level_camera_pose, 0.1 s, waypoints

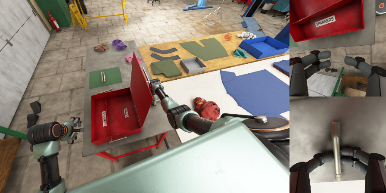R 68 788 501, 0 100 0, -25 0 97, 14, tips 0 -17 129, 12 14 131, -12 14 131. L -383 605 199, -13 93 35, -2 35 -94, 27, tips 0 23 130, 12 -22 131, -12 -22 131. Base. Head -20 54. Camera 1648, 0 81 58, 100 0 0
R517697375500600500475500597014t500500500i500500500m500500500 L404651300487593535498535406027t500500500i500500500m500500500 B500500500 E500500

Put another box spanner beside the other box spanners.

R517696375499600500473500596000t500503499i500497499m500497499 L404651300487593535498535406028t500499500 E495499
